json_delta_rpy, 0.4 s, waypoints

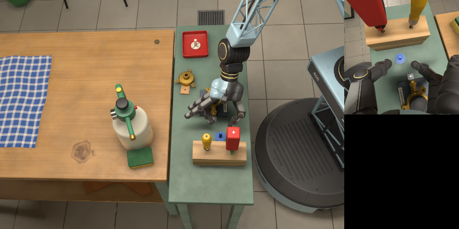R 536 -46 80, 31 46 -83, 83 -56 -1, 51, tips 0 -38 176, 30 123 159, 0 36 178, -30 125 157. Camera 786 477 1315, -6 -44 -89, -95 31 -9

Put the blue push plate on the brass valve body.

{"arm": {"position": {"x": 3.2, "y": 9.5, "z": -2.0}, "rotation": {"roll": 0.1, "pitch": -0.2, "yaw": 1.7}, "thumb": {"thumb_x": 0.0, "thumb_y": -0.3, "thumb_z": 0.0}, "index": {"index_x": 0.0, "index_y": 3.3, "index_z": -2.8}, "middle": {"middle_x": 0.0, "middle_y": -0.6, "middle_z": -0.1}, "ring": {"ring_x": 0.0, "ring_y": -0.4, "ring_z": 0.6}}}
